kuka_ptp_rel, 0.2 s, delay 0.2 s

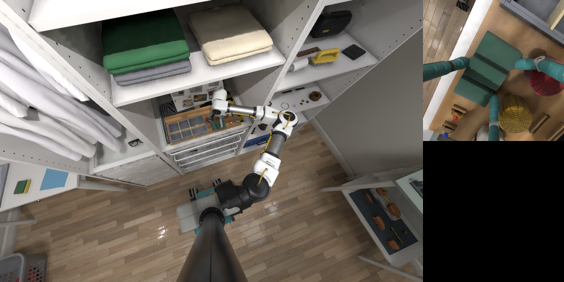R joints 85 55 -87 116 87 -91 62, 530 -243 102, 0 0 -100, 100 -2 0, 67, tips 0 -44 199, 34 20 199, -31 19 199. Torso joints 418. Base. Camera 41 -28 1028, 37 -12 -92, -33 -95 0

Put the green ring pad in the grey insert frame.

PTP_REL {A1 0.71, A2 -3.76, A3 0.67, A4 -0.50, A5 0.86, A6 -0.96, A7 3.06}
GRIP(52.0)
SET_middle({middle_x -0.9, middle_y -0.1, middle_z 0.0})
